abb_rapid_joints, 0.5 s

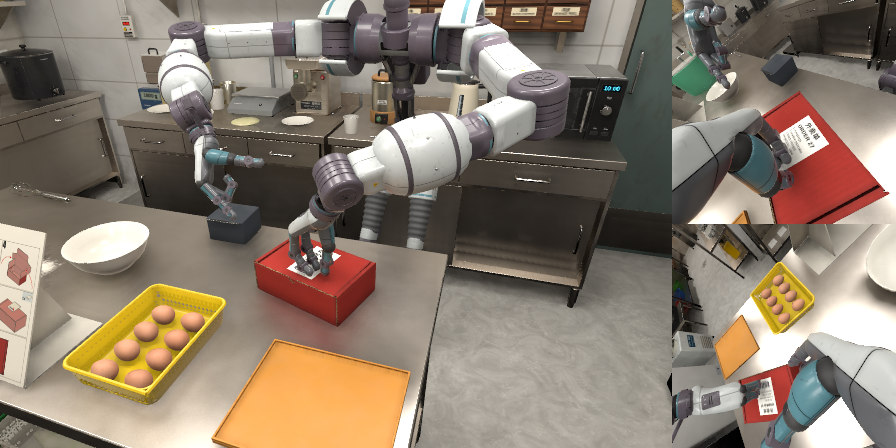R joints 112 66 -107 109 108 -36 90, 680 -186 1042, -8 93 -36, 63 -23 -74, 85, tips 21 -14 152, 21 129 153, 9 54 93. L joints 101 30 -97 81 108 -61 -59, 729 32 903, 3 16 -99, 21 96 17, 12, tips 21 -41 153, 30 -73 154, 6 -74 155. Torso joints 505. Base. Camera 1443 409 1464, -79 -37 -49, -41 91 -2
T_ROB_R: MoveAbsJ [111.5,66.3,-107.2,108.9,108.4,-36.3,90.5], vmax, fine, tool0;
T_ROB_R: g_MoveTo 85.4;
T_ROB_R: Set_thumb [21.1,-13.9,151.7];
T_ROB_R: Set_index [21.2,129.4,152.8];
T_ROB_R: Set_middle [8.9,54.3,93.1];
T_ROB_L: MoveAbsJ [100.5,30.1,-97.1,80.9,108.0,-61.3,-58.5], vmax, fine, tool0;
T_ROB_L: g_MoveTo 11.6;
T_ROB_L: Set_thumb [21.5,-41.4,153.5];
T_ROB_L: Set_index [30.2,-72.6,153.9];
T_ROB_L: Set_middle [5.6,-74.3,154.6];
Set_torso [505.0];
Set_base [0.0,0.0,0.0];

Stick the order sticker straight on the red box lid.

T_ROB_R: MoveAbsJ [111.4,66.2,-107.2,108.7,108.5,-36.3,90.3], vmax, fine, tool0;
T_ROB_R: g_MoveTo 85.1;
T_ROB_R: Set_thumb [21.3,-13.5,152.2];
T_ROB_R: Set_index [21.3,129.7,152.8];
T_ROB_R: Set_middle [8.8,53.8,93.1];
T_ROB_L: MoveAbsJ [100.6,29.6,-96.9,80.1,107.8,-61.5,-58.8], vmax, fine, tool0;
T_ROB_L: g_MoveTo 16.0;
T_ROB_L: Set_thumb [21.5,-39.5,153.5];
T_ROB_L: Set_index [29.5,-79.5,156.1];
T_ROB_L: Set_middle [5.6,-76.3,154.6];
Set_base [0.0,-0.1,0.0];
